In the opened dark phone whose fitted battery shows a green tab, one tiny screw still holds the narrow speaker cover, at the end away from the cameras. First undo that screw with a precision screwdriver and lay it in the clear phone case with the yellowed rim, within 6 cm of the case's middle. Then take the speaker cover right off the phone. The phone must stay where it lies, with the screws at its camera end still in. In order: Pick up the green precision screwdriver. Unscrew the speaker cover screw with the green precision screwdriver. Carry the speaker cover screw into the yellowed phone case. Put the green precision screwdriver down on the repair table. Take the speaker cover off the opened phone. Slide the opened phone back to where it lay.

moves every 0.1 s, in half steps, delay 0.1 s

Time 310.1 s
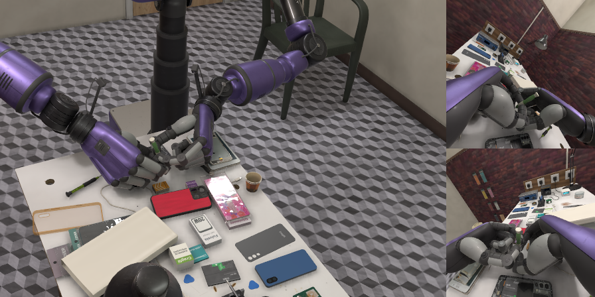C540 R476772552568563538549500413000t530569696i537595699m503575629r481570616l462568605e311676604 L472762549417527451449500586000t530436695i531404698m512421610r482424598l461427589e599746701

Rt500501499i499498498m501501499r500500499l501500499
Ri498498498m503500496r501501495l501501496
Rt500501499i498497498m503500495r501500495l501501495
Ri498497499m503500495r501500495l501501496
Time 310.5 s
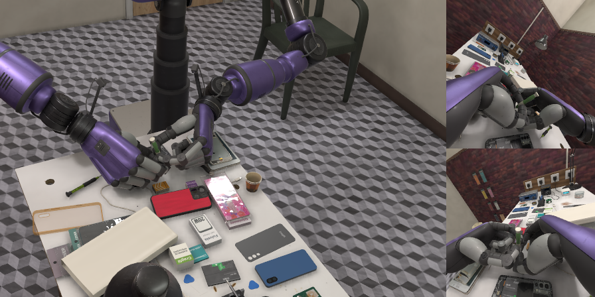C540 R476772552568563538549500413000t530570695i536594698m505576628r481571614l462569603e311676604 L472762549417527450449500586000t530436695i531403698m512421610r482424598l461427589e599746701

Rm502500495r500501495l501501496
Rm502501496
Ri499498500m502501497r500501497l501500498
Rl501500499
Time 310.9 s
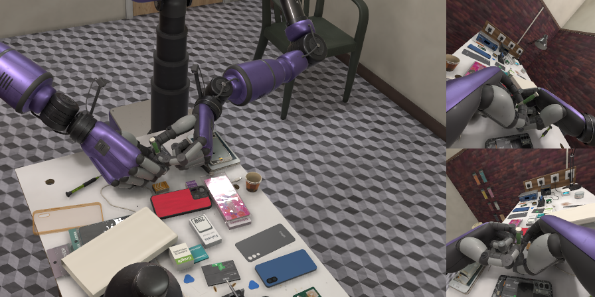C540 R476772552568563538549500413000t529570695i534593698m508576621r482571608l462570597e311676604 L472762549417527451449500586000t530436695i531403698m512421610r482424598l461427589e599746701

Ri499498499
Rr500501499
Rt500502500m501500500
Rt499502499
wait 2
Rt500501500i500499500
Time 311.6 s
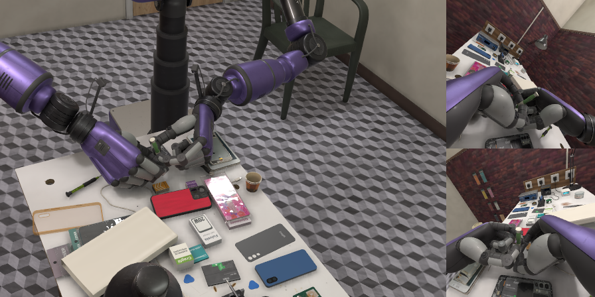C540 R476772552568563538549500413000t528571695i533593698m511576619r483572606l462570596e311676604 L472762549417527451449500586000t530436695i531403698m512421610r482424598l461427589e599746701

Rt501500500i500500501l500500501
Rt501498500i500502500l500500501
Rt501497500i500503499l501500500
Rt500495500i500504499l501500499
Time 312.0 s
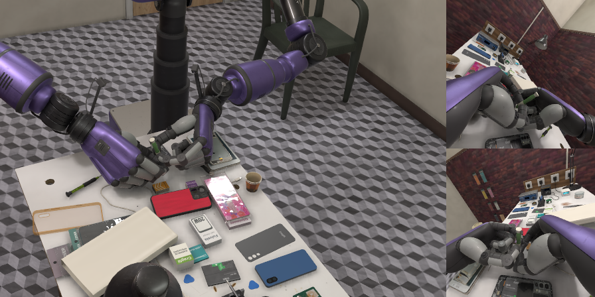C540 R476772552568563538549500413000t529570695i533594699m511576619r483572606l462570597e311676604 L472762549417527451449500586000t530436695i531403698m512421610r482424598l461427589e599746701

Ri499505500m500500503r500499502l501499501 Lt501490497i502511494
Rt500497500m500500504r500498505l501498504
Rm500500504r500498505l501498505
Ri499501500m500500504r500500504l500500503
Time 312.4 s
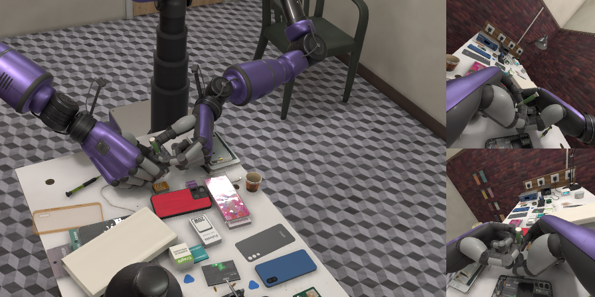C540 R476772552568563538549500413000t529565695i532599698m511576622r483571608l462569598e311676604 L472762549417527451449500586000t529436695i531403698m512421610r482424598l461427589e599746701

R499498502m500500504r500500504l501500503
R497498500m500500504r500500504l501500503
R496498499m500500504
Ri500499500
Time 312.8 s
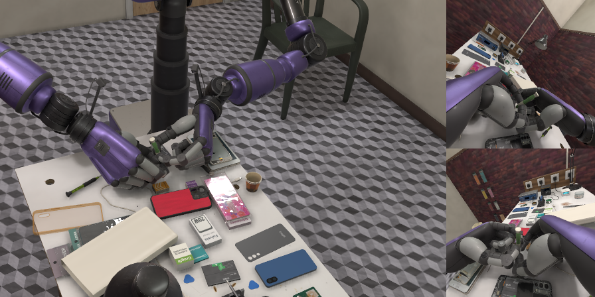C540 R476772551568563538549500413000t529564695i531601698m511576627r483570615l463568604e311676605 L472762549417527451449500586000t529436695i531403698m512421610r482424598l461427589e599746701

hold
hold
Rt500504501i500495500
Ri501495500m499501501
Rt500504500i501494499
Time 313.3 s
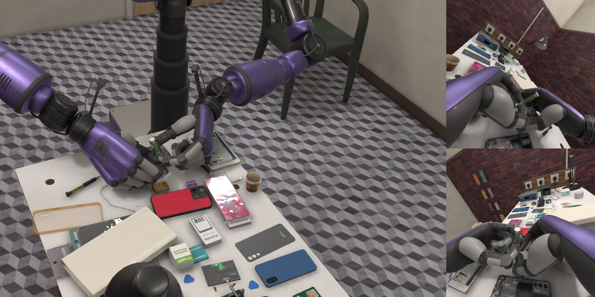C540 R476772551568563538549500413000t529567696i531598699m511576629r483570615l463568604e311676605 L472762549417527451449500586000t529436695i531403698m512421610r482424598l461427589e599746701

Rt500505499i501494499
Rt500500499i500499500
Rt501501499i501498499m499500498r500500498l500500498
Rt501502500i501498499m500500495r500501495l500501496
Rm500499494r500500495l501501495
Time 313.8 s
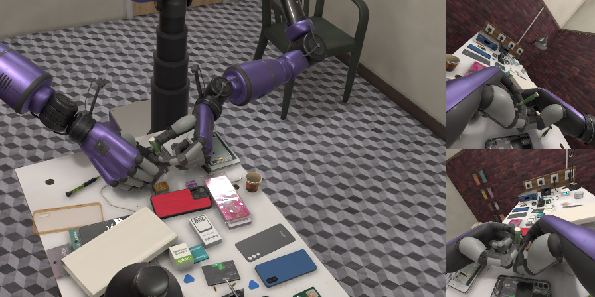C540 R476773551568563538549500413000t529569695i533595698m510576629r483570615l463568604e311676605 L472762549417527451449500586000t529436695i531403698m512421610r482424598l461427589e599746701

Rt500502500m500500494r500501495l501501496
Ri500498499m500500495r500501496l501501496
hold
Rt500501499r499501498
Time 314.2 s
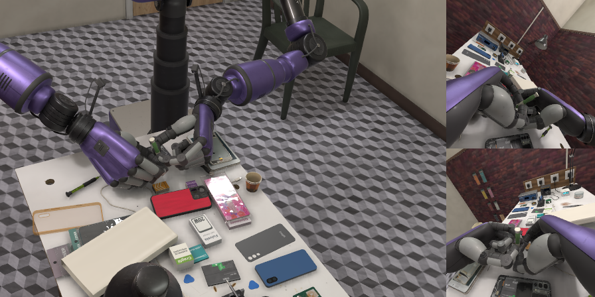C540 R476773551568563538549500413000t530571695i533593698m510576621r483571608l463570598e311676605 L472762549417527451449500586000t529436695i531403698m512421610r482424598l461427589e599746701

Rl500500499
Ri499499500m501501499
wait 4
Rr500501499
hold
hold
hold
Ri500499500r500499500
Rt500492500i499508500m500500504r500499503l500499503
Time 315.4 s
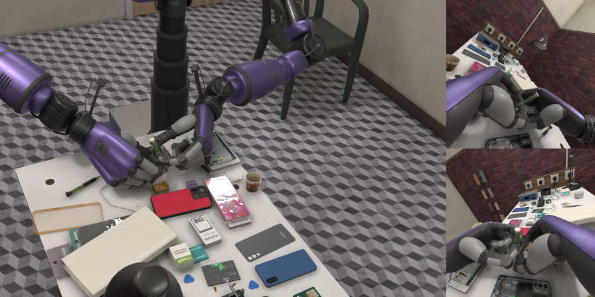C540 R476773551568563538549500413000t530572695i532593698m511577619r483572606l462570596e311676605 L472762549417527451449500586000t529436695i531403698m512421610r482424598l461427589e599746701

Rt500491501i499509500r500498505
Rm500500504r500498505l500500504
Rm499500504r500500504l501500503
Rm499500504r500500504l501500503
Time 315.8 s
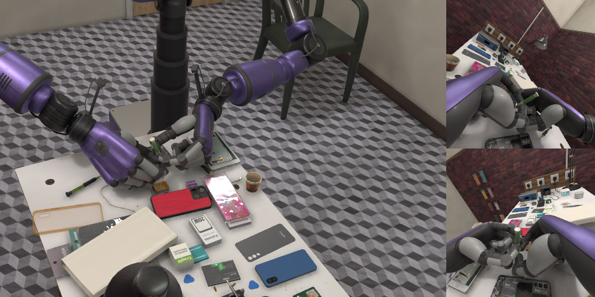C540 R476773551568563538549500413000t530563696i531602698m511577624r483570612l462570600e311676605 L472762549417527451449500586000t529436695i531403698m512421610r482424598l461427589e599746701

Rm500500504r500500503l501500503
Rm500500503r500500503l501499502
Rm500500503l501499502
L497496500
L496492499
